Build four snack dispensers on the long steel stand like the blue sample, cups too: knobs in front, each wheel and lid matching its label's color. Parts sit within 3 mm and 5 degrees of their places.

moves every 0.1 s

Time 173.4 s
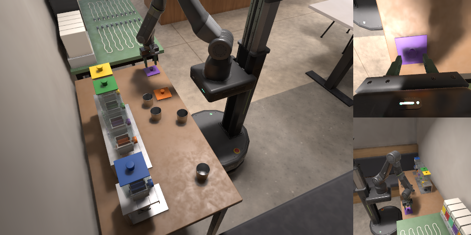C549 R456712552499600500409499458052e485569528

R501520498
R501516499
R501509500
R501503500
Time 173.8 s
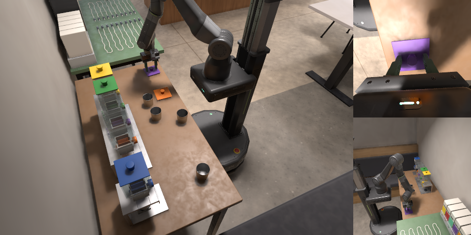C549 R456720551499600499409499458052e480574529

hold
R501499499500500500461
hold
hold
hold
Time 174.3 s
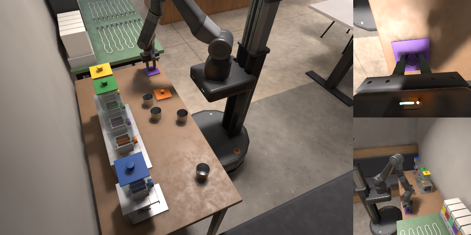C549 R456720551499600499409499458025e480574529

hold
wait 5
R501499498
hold
hold
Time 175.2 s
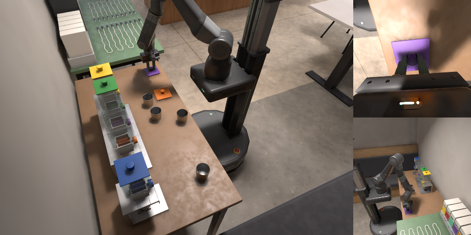C549 R456720551499600499409499458024e480574529

hold
R501490500
R501478499499501501500
R501464494
R500455486
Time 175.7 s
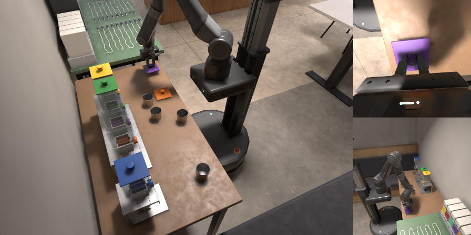C549 R456714551499600499409498459024e486568527

R498452477
R497453470
R496456465
R495458462
